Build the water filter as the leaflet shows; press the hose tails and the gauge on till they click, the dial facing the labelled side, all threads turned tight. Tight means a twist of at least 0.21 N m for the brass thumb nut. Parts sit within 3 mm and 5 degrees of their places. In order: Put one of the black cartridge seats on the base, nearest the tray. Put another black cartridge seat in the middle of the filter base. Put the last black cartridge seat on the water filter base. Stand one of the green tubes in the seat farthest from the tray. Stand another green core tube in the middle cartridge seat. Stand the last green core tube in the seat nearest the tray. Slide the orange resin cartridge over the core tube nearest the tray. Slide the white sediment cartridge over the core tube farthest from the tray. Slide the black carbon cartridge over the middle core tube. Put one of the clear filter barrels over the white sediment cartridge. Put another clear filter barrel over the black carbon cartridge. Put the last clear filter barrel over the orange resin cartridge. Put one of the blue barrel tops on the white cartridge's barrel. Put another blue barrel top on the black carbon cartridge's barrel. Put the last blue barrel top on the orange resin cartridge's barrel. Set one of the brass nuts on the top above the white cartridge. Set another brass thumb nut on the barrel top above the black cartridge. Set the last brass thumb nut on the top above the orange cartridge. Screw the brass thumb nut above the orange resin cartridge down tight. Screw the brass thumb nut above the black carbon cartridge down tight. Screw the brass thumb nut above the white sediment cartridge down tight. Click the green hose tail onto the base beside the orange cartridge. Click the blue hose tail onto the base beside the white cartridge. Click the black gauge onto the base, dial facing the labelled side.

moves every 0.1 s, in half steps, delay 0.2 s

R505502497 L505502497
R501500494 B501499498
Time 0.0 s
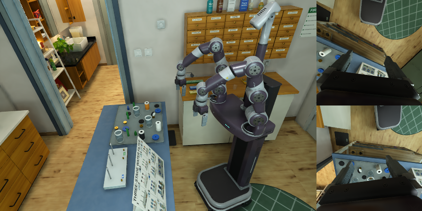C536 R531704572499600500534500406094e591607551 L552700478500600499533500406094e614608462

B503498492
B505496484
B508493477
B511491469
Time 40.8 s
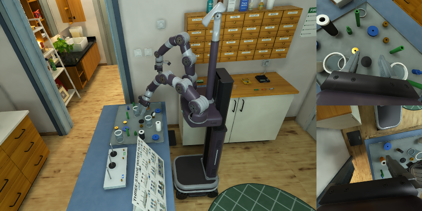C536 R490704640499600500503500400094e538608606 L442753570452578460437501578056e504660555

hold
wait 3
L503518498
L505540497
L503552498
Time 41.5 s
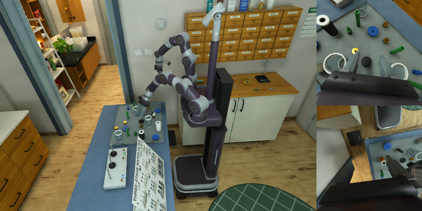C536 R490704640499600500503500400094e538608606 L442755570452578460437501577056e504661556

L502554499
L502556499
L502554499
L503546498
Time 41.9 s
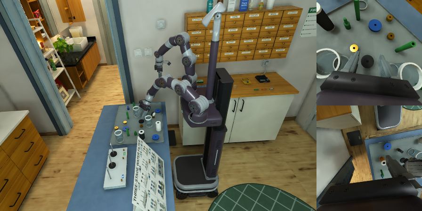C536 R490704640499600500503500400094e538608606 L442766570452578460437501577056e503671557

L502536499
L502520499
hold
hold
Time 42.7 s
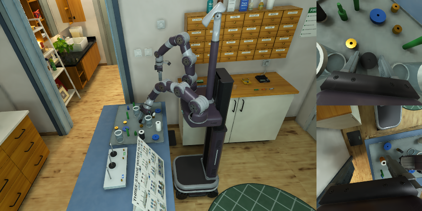C536 R490704640499600500503500400094e538608606 L442775570452578460437501577052e502678558

hold
L502498499500500500496
hold
L502498499500500500496
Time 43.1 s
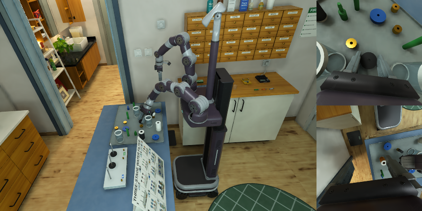C536 R490704640499600500503500400094e538608606 L442775570452578460437501578048e502678558

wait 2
L502470496
L500440493
L497418482
L494408465500498500500
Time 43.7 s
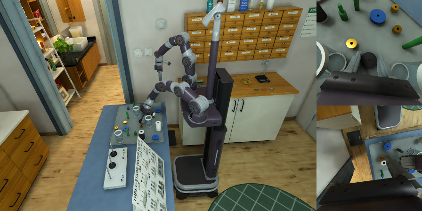C536 R490704640500600500503500400094e538608606 L442770570452578461437500578048e502672557

L486414443500494500500
L479430422499492498500
L474452408499492498500
L471468401498492501500
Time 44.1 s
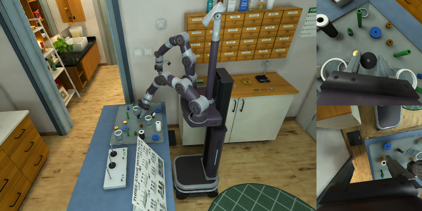C536 R490704640499600500503500400094e538608606 L440753561452579460436500576048e502656549

L470476396498492501500
L472482395498492501500
L472482395498492501500
L472482395500494500500
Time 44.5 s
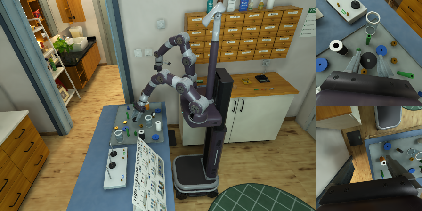C536 R490704640500600500503500400094e538608606 L433747540455579458432500573048e498649537

L472484395500494500500
L470484396498492501500
L470484396498492501500
L470482396498494501500
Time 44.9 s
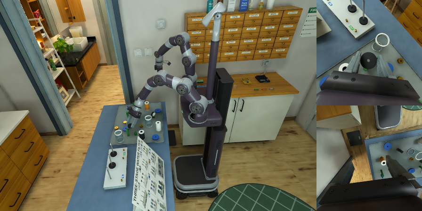C536 R490704640499600500503500400094e538608606 L426744518457579456428500569048e494646525

L470482396498494501500
L470484396500494500500
L471484398
L470484396498496501500
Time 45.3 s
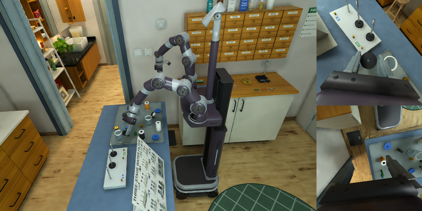C536 R490704640499600500503500400094e538608606 L419741495460579453425500566048e490645512

L470484396
L469484399498498501500
L469482399
L469482399
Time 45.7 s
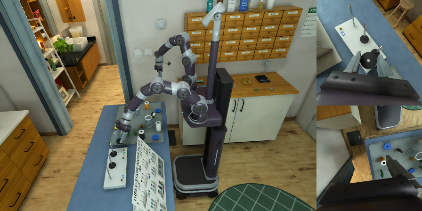C536 R490704640499600500503500400094e538608606 L412738470461579452423501564048e487646500

L471484405498498501500
L474486415
L481488435
L489492457
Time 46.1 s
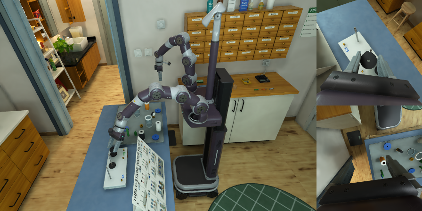C536 R490704640499600500503500400094e538608606 L406735452462579451422501563048e485651489

L495494479
L499496496
hold
L501498502
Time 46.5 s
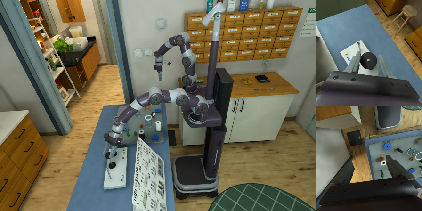C536 R490704639499600500503500400094e538608606 L403734444461578451422501563048e484652486

hold
hold
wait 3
L501498502 B500504500
B501517500
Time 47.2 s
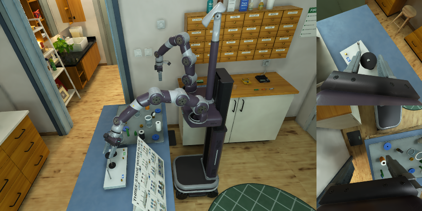C536 R490704640500600500503500400094e538608606 L403734444461578451422501563048e484652486

B502532500
L503504488503500500500 B502541500
B502540500
B501532499
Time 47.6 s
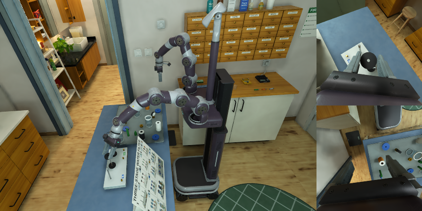C536 R489704629500600500503500400094e538608594 L402734434461578451422501563048e484653474

B500516499
hold
hold
hold
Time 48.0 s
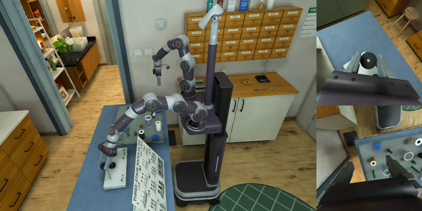C536 R489704619500600500503500400094e542607583 L402735424461579452422500563048e486649465

hold
hold
hold
hold
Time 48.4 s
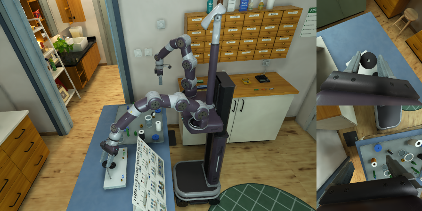C536 R489704621500600500503500400094e541607584 L402734426462578451422501563048e485650465

hold
hold
R500502497 L504514499
R501502494 L505524497
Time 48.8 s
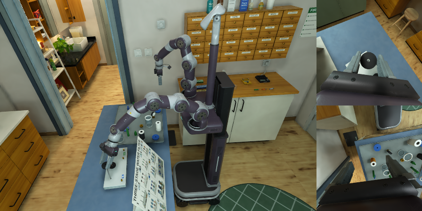C536 R490704620499600500503500400094e541607584 L403733425461578451422500563048e485650465

L505520497
hold
hold
hold
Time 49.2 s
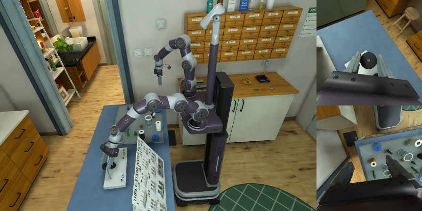C536 R489704620500600500503500400094e541607584 L402737425461578452422500563048e485652465

hold
hold
L505502497501500502500
hold
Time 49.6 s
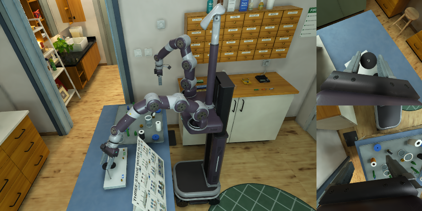C536 R490704620500600500503500400094e541607584 L403737426461578451422501563048e485652465

hold
hold
hold
hold
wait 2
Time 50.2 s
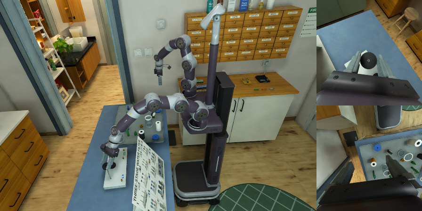C536 R490704620500600500503500400094e541607584 L403737426461578452422500563048e485652465

L507504495
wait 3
L505508497
L505514497
L505514497
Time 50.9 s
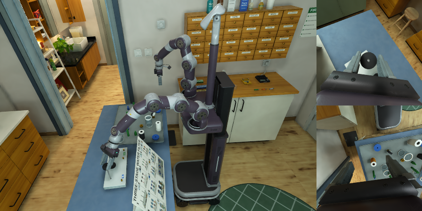C536 R490704620499600500503500400094e541607584 L403737425461579452422500563048e485652464

L505512497
L505508497
hold
hold
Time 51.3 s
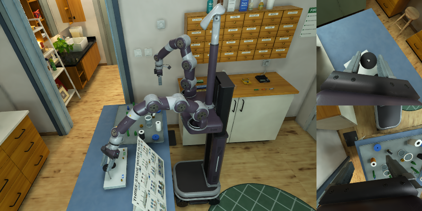C536 R490704620500600500503500400094e541607584 L403740425461579452422500563048e484654464

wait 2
L503524498
L503546498
L504558499
L506560498
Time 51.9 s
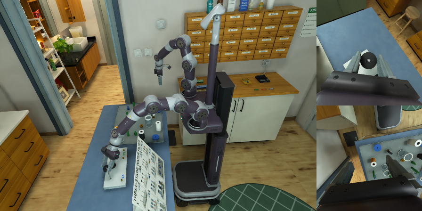C536 R490704620499600500503500400094e541607584 L403746425461579452422500563048e483657464

L506560498
L506560498
L506560498498500501506
L506558498
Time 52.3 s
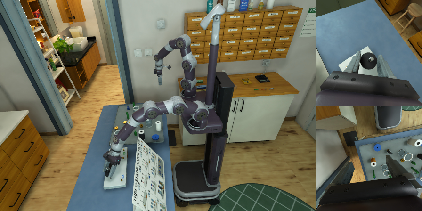C536 R490704620499600500503500400094e541607584 L403759425461579452422500563047e480666463

L507550500
L507538500
L506522498
L506508498500502500506
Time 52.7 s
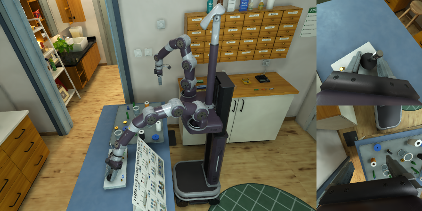C536 R490704620499600500503500400094e541607584 L403768425461578451422500563047e479676463

hold
L509504499500500500500
hold
hold
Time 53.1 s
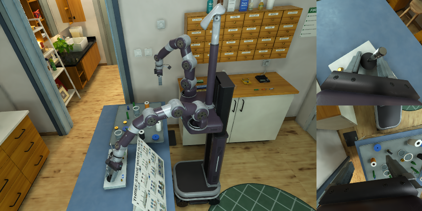C536 R490704620499600500503500400094e541607584 L403769425461578452422500563047e479676463

L509504499500500500510
L509504499500500500509
hold
hold
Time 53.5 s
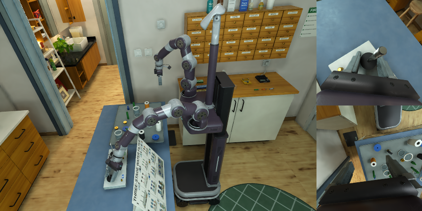C536 R490704620499600500503500400094e541607584 L403769425461578452422500563056e479676463

L508498497
L508474497
L506442498
L507414500
L507398503
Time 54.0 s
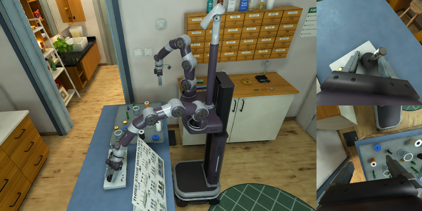C536 R489704620500600500503500400094e541607584 L403763425461578452423500563056e480671463

L507396513500502500500
L508404529502506499500
L510420552500512500500
L512442572500518500496
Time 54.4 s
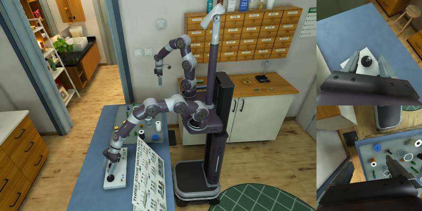C536 R490704620500600500503500400094e541607584 L403744428460578452424500564056e484653466

L512468592500522500500
L513488604500524500496
L515502610502526499500
L516506612502526499496
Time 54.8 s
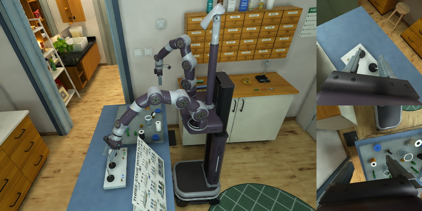C536 R490704620500600500503500400094e541607584 L404733445453578458433500574048e489643475

L516508612500526500500
L518508610500528500496
L519510612502528499500
L519510612502528499496
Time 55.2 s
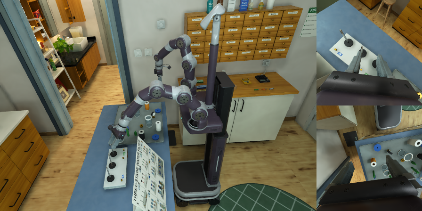C536 R490704620500600500503500400094e541607584 L407734469447578468449501586040e493640485

L519510612501528502500
L517508613501528502496
L517508613500528500500
L518508610502528499496
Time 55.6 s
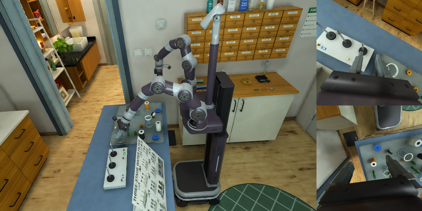C536 R490704620500600500503500400094e541607584 L409735494441578479468501595032e496640495

L520510611503528500500
L520510611501530502500
L520508611501530502500
L522508610502528499500
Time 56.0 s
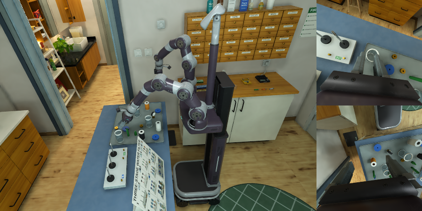C536 R490704620500600500503500400094e541607584 L411736519439579492487501599028e497641504

L522510610502528499500
L522510610501526502500
L524508609501526502500
L525508607503526500500
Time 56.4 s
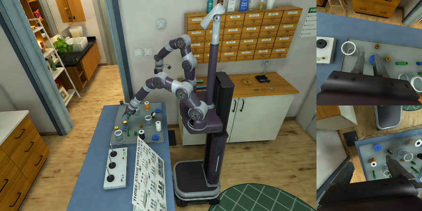C536 R490704620499600500503500400094e541607584 L414738544439579504508501600028e498644515

L522508607503524500500
L522510607501524502500
L525510607501524502500
L524508606503524500500
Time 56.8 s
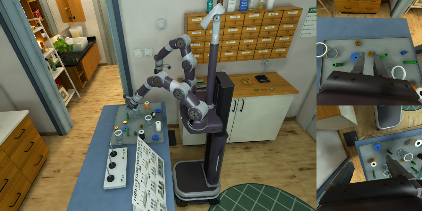C536 R490704620499600500503500400094e541607583 L417739568441579515526501597028e498649525

L522506600503524500500
L522504593501522502500
L520502569501516502500
L519502543501512502500
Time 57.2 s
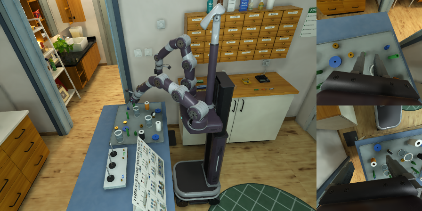C536 R490704620499600500503500400094e542607583 L420740592445579526542500591028e499659534

L513502518
hold
hold
hold
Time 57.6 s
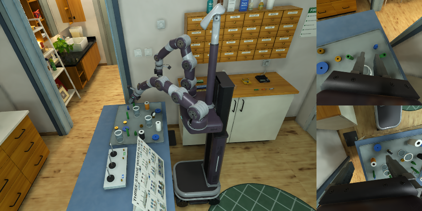C536 R490704620499600500503500400094e542607583 L421741602446579529549500587028e500663537

L507498490501500502500 B500499500
B500491500
B499478500
B499466500
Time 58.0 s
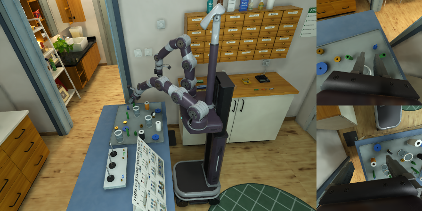C536 R490704621499600500503500400094e541607585 L421740603446579531549500587028e500663538

B498461499
B497464499
L497506500 B498475499
hold
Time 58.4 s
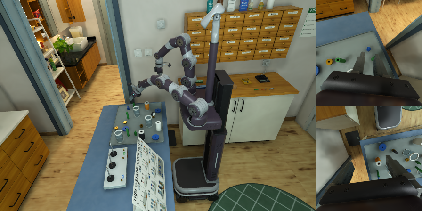C536 R492704635499600500503500400094e539608602 L423740616446578530549500587028e499666554

L490504493
L497496492
L503494500
hold
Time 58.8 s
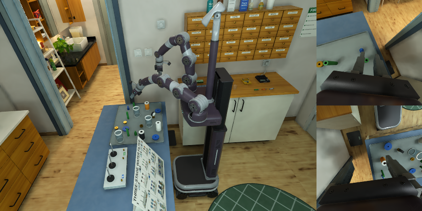C536 R490705639500600500503500400094e538608606 L421742621446579530549500587028e499669557

hold
hold
hold
hold
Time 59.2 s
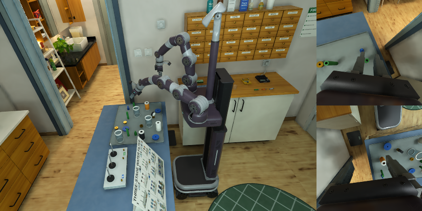C536 R491705640499600500503500400094e538608606 L422741622446579530549500587028e499670558

hold
L500518497503490508500
L497538500508480514500
L497540500509480516500
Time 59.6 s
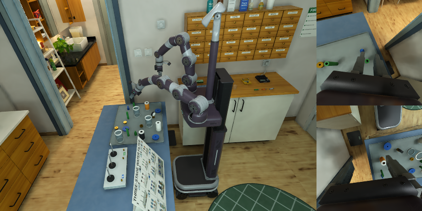C536 R490704640499600500503500400094e538608606 L421743621444577529546500589028e499671558

L499528498508486514500
L502514499504492509500
hold
hold
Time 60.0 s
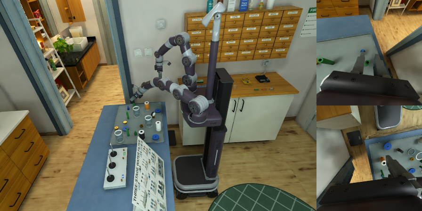C536 R490705640500600500503500400094e538608606 L421750622434571526537500593028e501676560

hold
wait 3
L502496496
L502494496
hold
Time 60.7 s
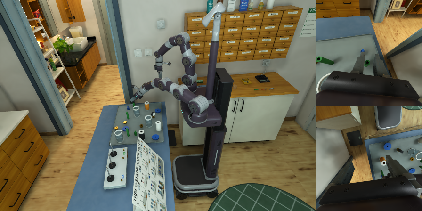C536 R490705640499600500503500400094e538608606 L421750622434570526536500593028e501676560

hold
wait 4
L500514497
L500530500
L500540500
